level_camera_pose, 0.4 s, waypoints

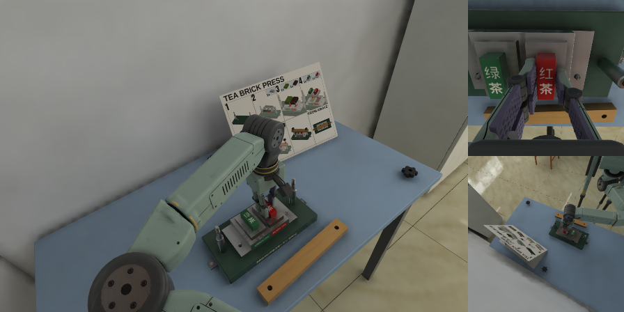R 23 567 434, 0 100 0, 83 0 56, 22. Base. Camera 665, -8 65 75, 99 12 0
R506642358500600500583500556022 B500500500

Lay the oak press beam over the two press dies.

R506642358500600500583500556036
